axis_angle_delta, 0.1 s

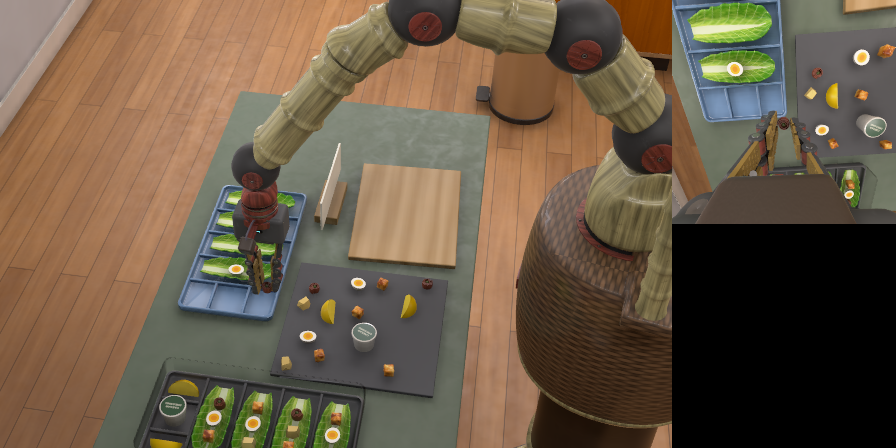R 643 179 965, -1 0 -100, -98 -18 1, 21. Base. Camera 47 1314 2316, 27 -67 -69, -93 -37 -1

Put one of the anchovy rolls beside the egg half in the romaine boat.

position: 5.5 -2.6 0.0; rotation: -0.38 -0.92 0.06 0.6; gripper: 2.1
base: 0.0 0.0 0.0
